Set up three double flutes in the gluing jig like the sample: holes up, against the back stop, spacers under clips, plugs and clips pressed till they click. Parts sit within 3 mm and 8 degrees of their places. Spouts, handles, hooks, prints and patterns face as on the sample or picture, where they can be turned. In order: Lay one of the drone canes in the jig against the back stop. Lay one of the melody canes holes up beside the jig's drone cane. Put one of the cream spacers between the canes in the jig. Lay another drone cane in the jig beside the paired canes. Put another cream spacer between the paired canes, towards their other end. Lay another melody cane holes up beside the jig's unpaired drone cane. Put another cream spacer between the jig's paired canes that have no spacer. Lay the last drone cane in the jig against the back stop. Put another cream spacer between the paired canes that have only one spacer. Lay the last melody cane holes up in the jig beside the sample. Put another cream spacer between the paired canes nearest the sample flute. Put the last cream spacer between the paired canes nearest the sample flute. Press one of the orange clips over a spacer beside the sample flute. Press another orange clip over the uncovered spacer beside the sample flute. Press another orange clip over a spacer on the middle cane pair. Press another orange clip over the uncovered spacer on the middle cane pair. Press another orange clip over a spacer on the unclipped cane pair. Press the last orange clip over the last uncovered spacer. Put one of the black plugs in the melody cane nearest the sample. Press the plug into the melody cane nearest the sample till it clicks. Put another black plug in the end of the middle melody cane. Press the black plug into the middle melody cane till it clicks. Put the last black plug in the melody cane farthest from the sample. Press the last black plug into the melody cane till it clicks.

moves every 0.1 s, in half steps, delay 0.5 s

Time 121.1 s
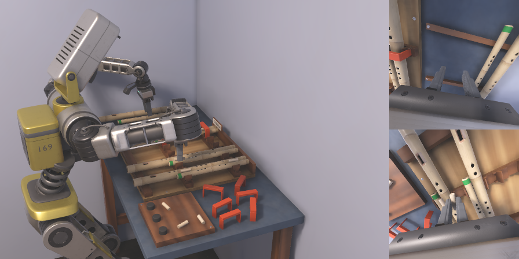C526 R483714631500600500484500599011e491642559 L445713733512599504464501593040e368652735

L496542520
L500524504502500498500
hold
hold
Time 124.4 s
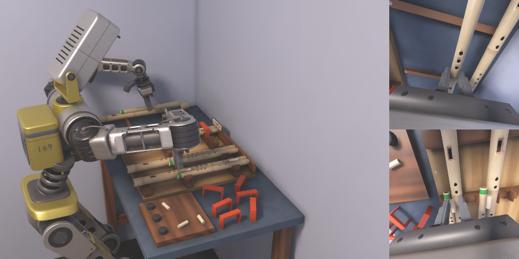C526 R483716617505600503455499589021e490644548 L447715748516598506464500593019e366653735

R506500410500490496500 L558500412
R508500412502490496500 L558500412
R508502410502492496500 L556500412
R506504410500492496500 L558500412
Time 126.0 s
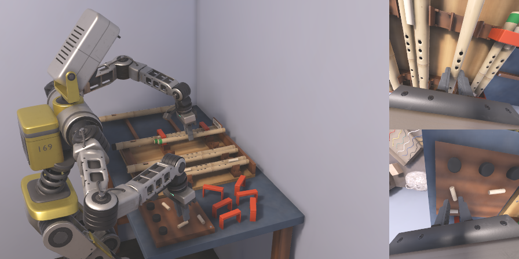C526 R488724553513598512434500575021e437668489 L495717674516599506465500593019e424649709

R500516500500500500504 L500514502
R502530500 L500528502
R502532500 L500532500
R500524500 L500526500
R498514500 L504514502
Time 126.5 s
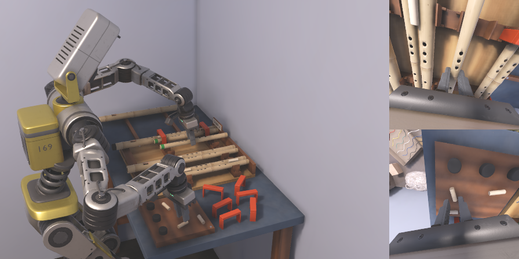C526 R488724553513598512434500575021e437667489 L496720672516599506465500594019e427651706

L508506501
hold
L502500500
hold
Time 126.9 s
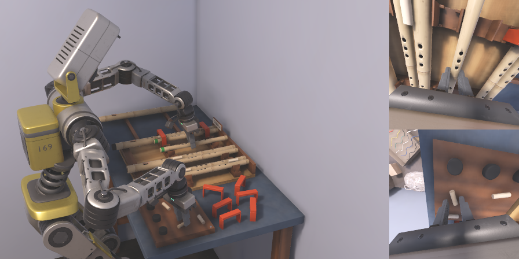C526 R488729553513598512434500575025e437667489 L496724672516599506465500593019e427653705

hold
R500500500500500500483 L502500500500500500523
hold
hold
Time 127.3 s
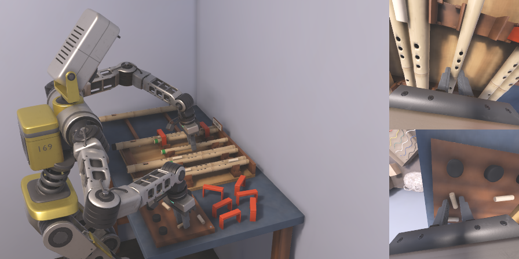C526 R488731553513598512434500575025e438666489 L497726672516599506464500593019e428655705

L500500500
R500500500500500500496 L500492500
R502500500500500500504 L500478500
R502492500 L491466511500488500500
R500476500 L477460528500464500500
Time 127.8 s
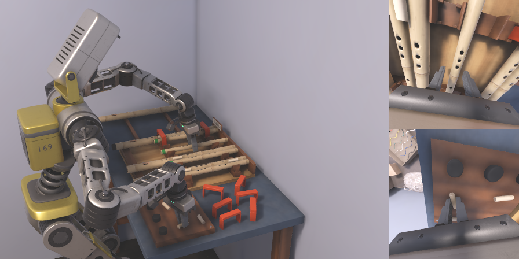C526 R488731553513598512434500575011e438666489 L497726672516599506465500593042e428655705

R503456508500502500500 L458464548500442500500
R509436525500506500500 L444478566500430500500
R518434550500510500500 L435492577500426500500e446476548
R527446578500512500500 L430496581500424500500
R535464597500510500500 L426498580500424500500
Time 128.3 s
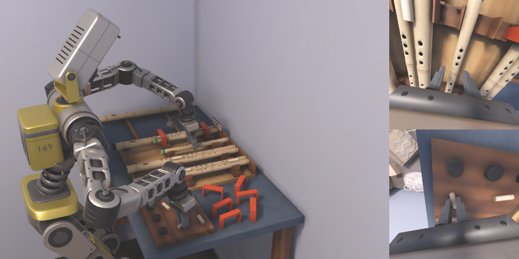C526 R488730553513598512434500575011e438666489 L496722673516599507462500592042e427653706

R538482605500510500500 L426500582500426502500
R538492605500510500500 L426500582500426502500
R538498605500508500500 L426500580500426500500
R538500607502508500500e579460598 L426500580500426500500
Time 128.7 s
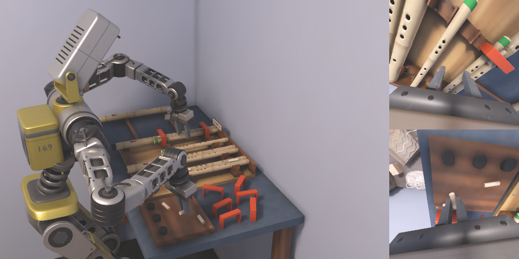C526 R489720556514598511436500577011e444664491 L487717684512598513428500569042e418647714

R538500607502508498500e567466600 L426500580500424500500
R538500605500508498500e557474603 L426500580500424500500
R538500605500508500500 L426502580500426502500
R538498607500508500500 L427500578500426502500
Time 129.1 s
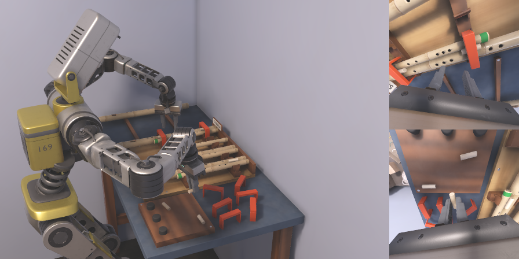C526 R497713577514599510442500582011e468653506 L472717702504599517402500520042e405646724

R538500607502508498500 L427500578500426500500
R536500605502510498500 L427500578500426500500
R538500605500508498500 L429500578500426502500e443508506
R538500605500508498500 L431502577502426502500e449504502
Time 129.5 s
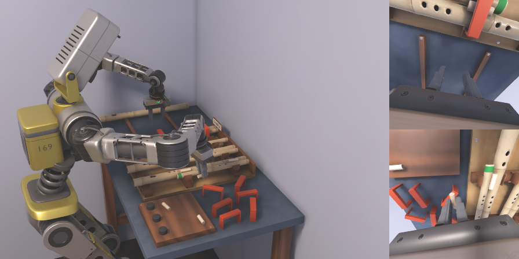C526 R506713603515599509448500586011e484645528 L454717721493599515409500458042e389646731

R540500605500508498500 L431504575502426500500e452506501
R539502601500508498500 L434506571500428500500
R537504597500508498500 L438512567500428500500
R531506580502508498500 L452518553500436500500
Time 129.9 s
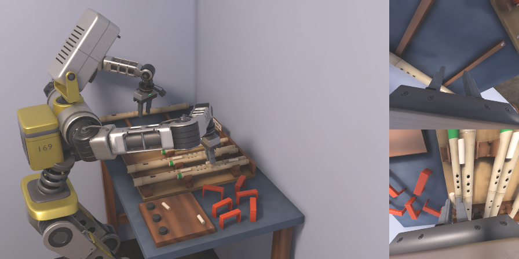C526 R514713623515599508453500589011e491645552 L440717736487599510439500421042e375649734

R524512555 L470524533502452500500
R517512530500502498500 L486520517502470502500
L495510506
R502500500500500500500 L500502500500498500500
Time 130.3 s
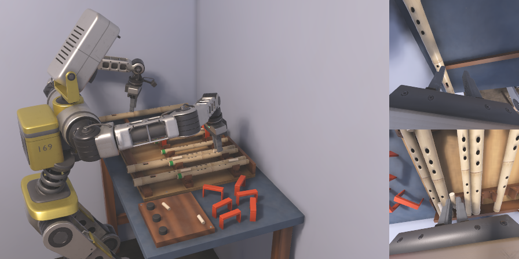C526 R523713648516599506460501592011e490648578 L423717754483599500497500400042e364651734

hold
hold
hold
R500512500 L500512500
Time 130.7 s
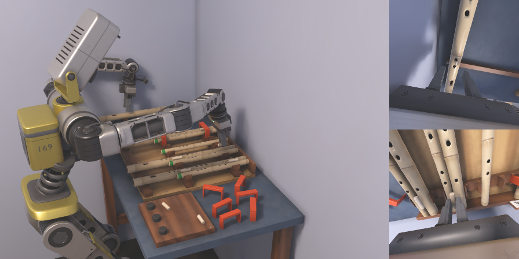C526 R528716661516598506464500593011e484654595 L416722763484598494534500406042e361653734

R500522500 L500528500
R500526500 L500538500
R500520500 L500540500
R500510500 L500532500
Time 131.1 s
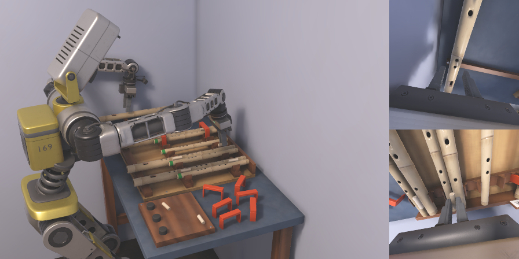C526 R528716661516598506464500593011e484654595 L416722763484598494535500406042e362653734

L500522500
L500510500
hold
hold
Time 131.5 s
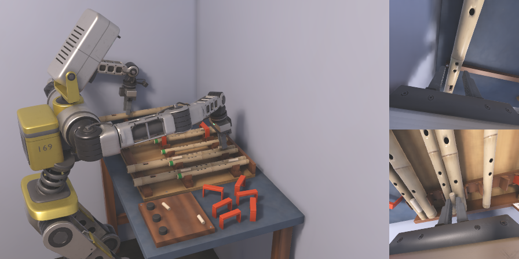C526 R528719661516598506464500593011e484656596 L416727763484598494535500406042e362654735

R500500500500502500540 L500500500500500500480
R500500500500502500540
R500500500500500500536
hold
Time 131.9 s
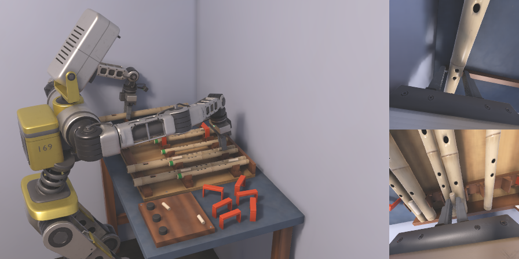C526 R528720661516598506464500593011e484656596 L416732763484598494535500406042e364656735

R500498500
R500488498 L500500500500500500490
R499478490 L500498500
R494478465 L500486500
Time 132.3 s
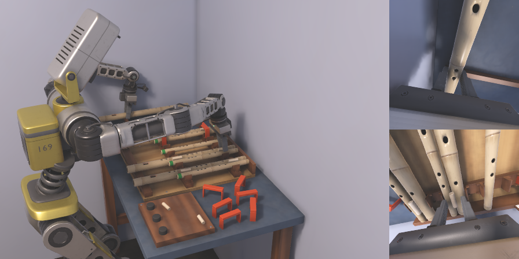C526 R528720661517598506465500594047e484656596 L416732763484598494535500406029e364656735

R485486438500500504500 L502466498
R479492415498500504500 L505438493
R477496405497498506500e524472398 L508420481
R475498403 L517418458
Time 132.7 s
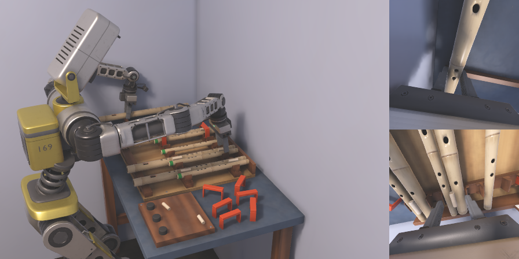C526 R528720661516598506465500594052e484656595 L416732763484598494535500406029e364656735

R475500401497500506500 L528428433e496476498
R477500401497500506500 L536450414
R477500401497500506500 L539470402
R477502401497498506500 L542488398
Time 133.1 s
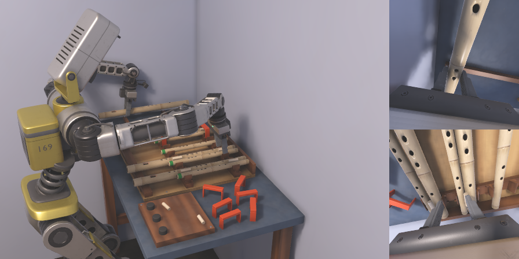C526 R526716652515599506465500594052e489651580 L416727762483598494535500406029e362654735

R477500401497498506500 L542494396
R477500401497500506500 L542500396e542482499
R477500403498500504500 L544500396
R477502403498500504500 L542500396
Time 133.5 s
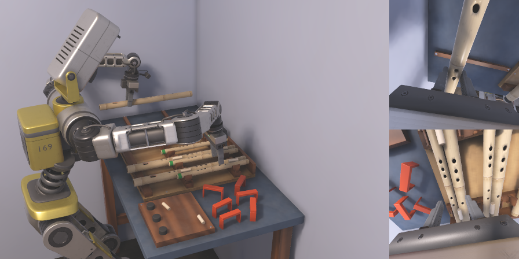C526 R520716631513599505464500593052e491647559 L420711752484599494535500406029e361650734

R477502401497498506500 L542500396
R477500401497498506500 L542500396
R475502401497500506500 L542498396e574482482
R475506403497500506500 L542500396e577480477
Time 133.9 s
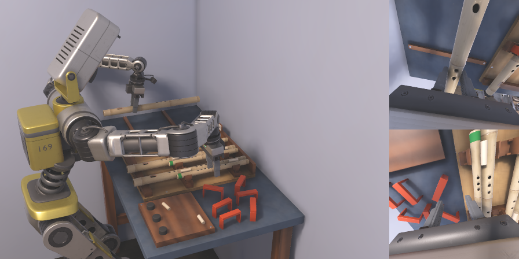C526 R515716610509600504463500593052e488647538 L429708729483598494535501406029e368647734

R477510405 L544500398e582482469
R480518413498500504500 L542504398
R482526426497500506500 L542508398
R488532450 L539518404
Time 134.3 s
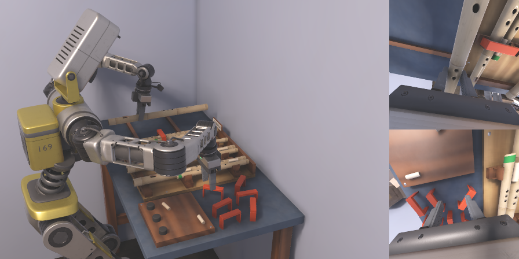C526 R509716586505600502462500593052e479650519 L439709704483598494535501406029e381644732

R495532475498498502500 L536530418500498498500
R499520492 L524536448
L511536475
L503522492
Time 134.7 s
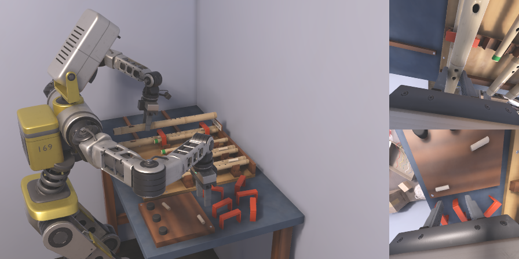C526 R505717568503600501462500593052e466655504 L447709685483598494535500406029e399640726

hold
hold
hold
hold
